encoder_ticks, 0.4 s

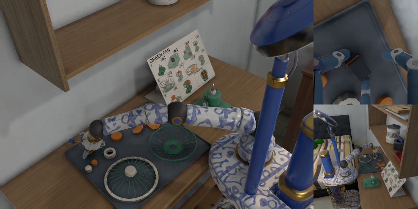R joints -53 72 4 36 -32 52 120, 568 549 39, 52 8 -85, 56 -78 27, 62, tips 0 -39 147, 34 19 147, -33 19 146. Torso joints 524. Base. Camera -499 849 1190, 64 -41 -65, -58 -82 -4
1442,2869,2091,2462,1679,2643,3414,62,0,-39,147,34,19,147,-33,19,146,524,0,0,2048

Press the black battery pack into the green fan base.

1443,2869,2091,2462,1679,2643,3413,52,0,-29,147,34,20,147,-28,16,147,524,0,0,2048
